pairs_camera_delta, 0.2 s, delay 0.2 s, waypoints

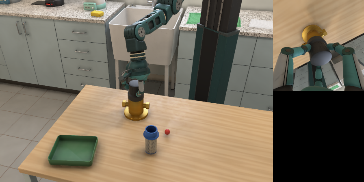R -3 -12 1108, -7 66 75, -30 -73 61, 52, tips 0 -32 151, 30 17 152, -31 18 151. Base. Camera 1603, -1 -83 -55

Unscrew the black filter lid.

position x=+2 y=+2 z=+5 rotation rx=-0.2 ry=-40.6 rz=-27.1 grip=-15 thumb thumb_x=+0 thumb_y=+40 thumb_z=-23 index index_x=-48 index_y=-28 index_z=-37 middle middle_x=+48 middle_y=-28 middle_z=-37 | base forward=+0 left=+0 turn_left=+0.0
